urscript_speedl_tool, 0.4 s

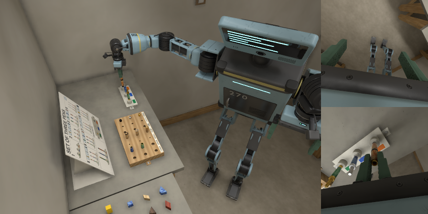R -281 853 1229, 0 100 -1, -1 1 100, 14. L 398 577 443, 0 100 0, -85 -1 53, 110. Base. Camera 988, -1 68 73, 100 2 0

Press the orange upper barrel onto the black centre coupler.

speedl(in_tool([0.000, -0.008, -0.030, 0.01, -0.01, 0.00]), a=5) # right
rq_move(198) # right
speedl(in_tool([0.000, 0.000, 0.000, 0.00, 0.00, 0.00]), a=5) # left
rq_move(0) # left
set_base([0.000, 0.000, 0.000])
